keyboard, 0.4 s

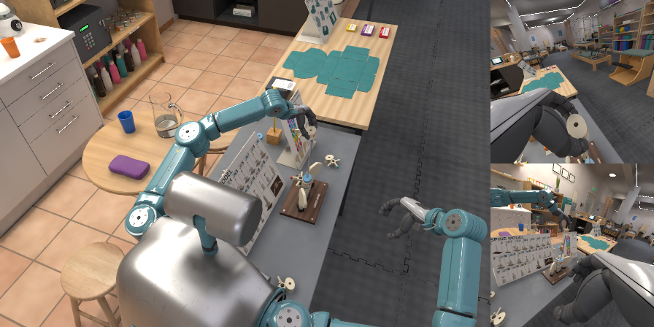R 366 871 612, -47 88 9, 3 -9 100, 58, tips 15 10 124, 24 83 125, 6 84 125. L 201 880 1025, 43 88 -20, -42 0 -91, 43, tips 15 -17 124, 25 -75 125, 6 -75 125. Base. Camera 1988, -3 71 70, 100 4 0

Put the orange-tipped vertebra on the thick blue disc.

L> d5 f2 q1 x14 thumb 1 0 0 index -1 0 1 middle 0 0 1
